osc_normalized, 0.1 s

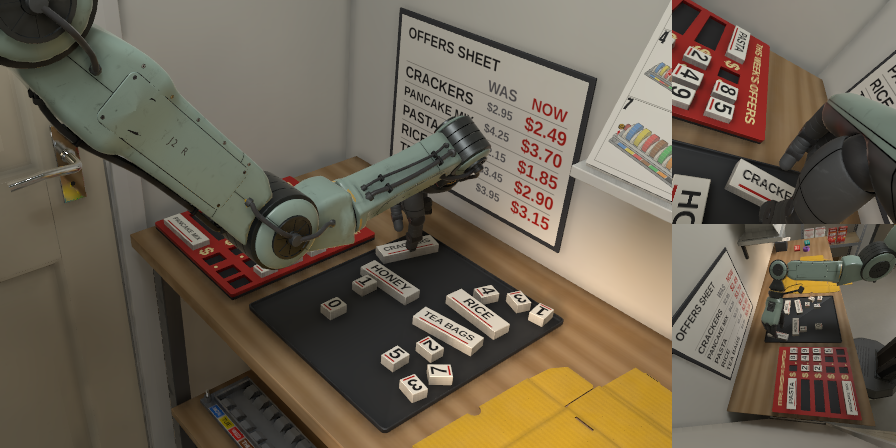R 634 310 54, 0 2 -100, 7 100 2, 23, tips 19 26 149, 20 86 150, 8 52 89, -13 48 80. Camera 100 -685 775, 32 78 -53, 93 -36 2

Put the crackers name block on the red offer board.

[0.030, -0.010, -0.007, 0.001, 0.002, 0.041, 0.60, 0.000, 0.000, 0.000, 0.000, 0.000, 0.000, 0.000, 0.000, 0.000, 0.000, 0.000, 0.000]
